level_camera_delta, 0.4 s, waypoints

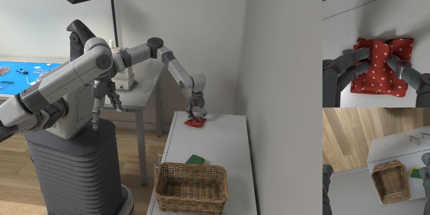R -207 538 875, 0 100 0, 37 0 93, 126, tips 0 -75 146, 12 74 147, -12 74 147. L 176 909 1422, 0 100 0, 86 0 -51, 25, tips 0 25 145, 12 -17 146, -12 -18 146. Camera 926, -1 51 86, 100 3 0

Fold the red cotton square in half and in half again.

R500500500 L500501500500500500510t500509500i500500500m500500500
